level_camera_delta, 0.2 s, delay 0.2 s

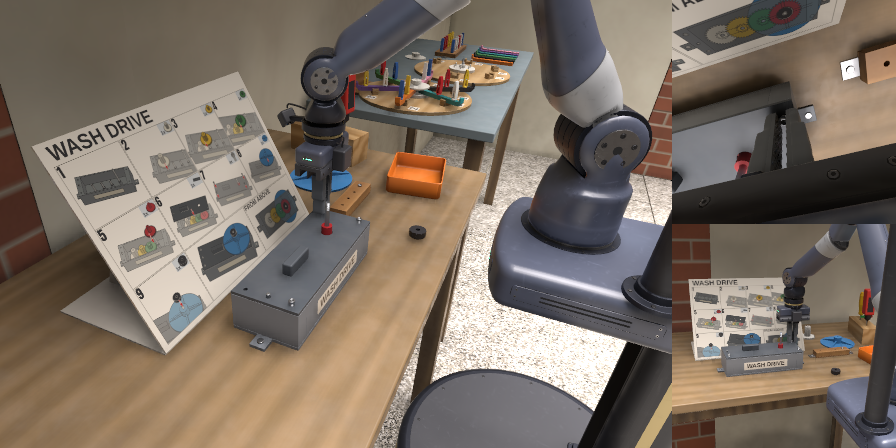R -8 410 753, 0 100 0, 40 0 91, 8. Base. Camera 493, 2 51 86, 100 -4 0

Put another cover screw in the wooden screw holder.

R503469506500500500492 B500500500
